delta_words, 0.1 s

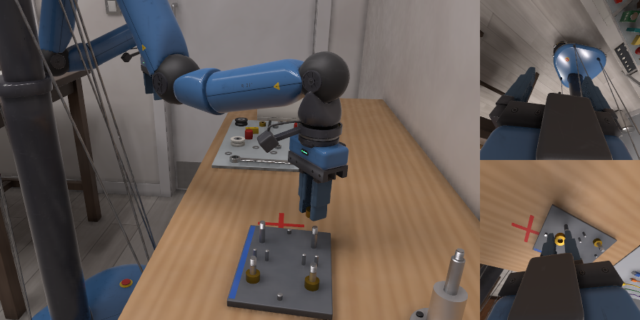R 124 346 617, 0 100 0, 47 0 -89, 21. L -303 340 1425, 0 100 0, 47 0 -89, 94. Base. Camera 427, 0 38 92, 100 0 0

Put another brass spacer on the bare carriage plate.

R right 3 down 3 near 12 tipaway 0 close 21 L right 0 B500500500
